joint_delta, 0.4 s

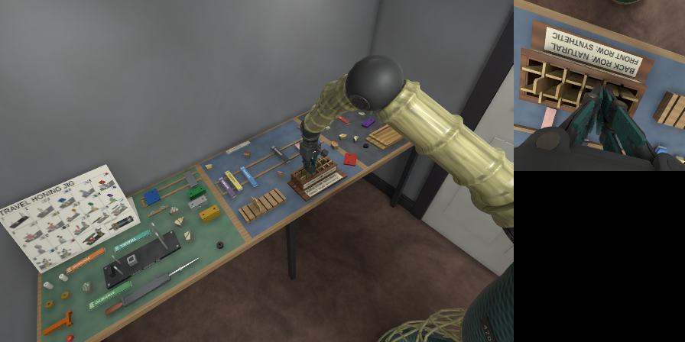R joints 128 10 -42 100 43 -41 -24, 628 -639 88, 0 0 -100, 72 70 0, 3. Torso joints 640. Base. Camera 590 233 954, 23 -67 -71, -97 -21 -11

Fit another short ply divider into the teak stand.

R499501500499500500500510 B500500500
